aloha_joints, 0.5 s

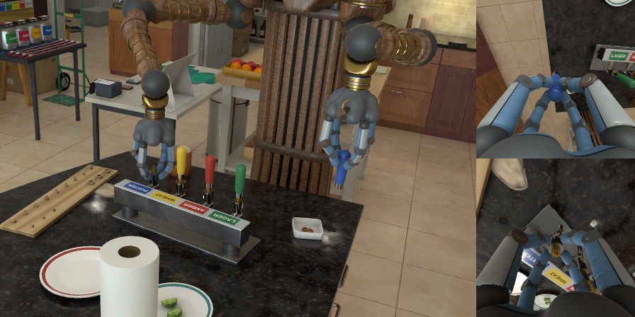R joints 30 96 -113 81 -81 68 139, 783 -171 137, 0 0 -100, 1 100 0, 36, tips 0 -27 178, 28 0 178, 0 28 179, -27 0 179. L joints 39 95 -83 55 90 -99 151, 864 418 360, 0 0 -100, 71 -71 0, 22, tips 0 21 178, 20 0 179, 0 -21 178, -21 0 178. Torso joints 481. Base. Camera 2074 654 860, -85 -36 -40, -42 90 8
[0.682, 1.660, -1.442, 0.957, 1.567, -1.722, 2.634, 0.11, 0.000, 0.021, 0.178, 0.020, 0.000, 0.179, 0.000, -0.021, 0.178, -0.021, 0.000, 0.178, 0.527, 1.670, -1.967, 1.415, -1.406, 1.194, 2.423, 0.18, 0.000, -0.027, 0.178, 0.028, 0.000, 0.178, 0.000, 0.028, 0.179, -0.027, 0.000, 0.179, 0.481, 0.000, 0.000, 0.000]

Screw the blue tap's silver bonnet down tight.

[0.682, 1.660, -1.442, 0.957, 1.567, -1.722, 2.634, 0.04, -0.002, 0.010, 0.172, 0.005, 0.001, 0.171, -0.001, -0.004, 0.169, -0.004, 0.000, 0.168, 0.539, 1.633, -1.919, 1.410, -1.451, 1.238, 1.486, 0.20, 0.000, -0.028, 0.178, 0.030, 0.000, 0.179, 0.000, 0.029, 0.179, -0.029, 0.000, 0.179, 0.481, 0.000, 0.000, 0.000]
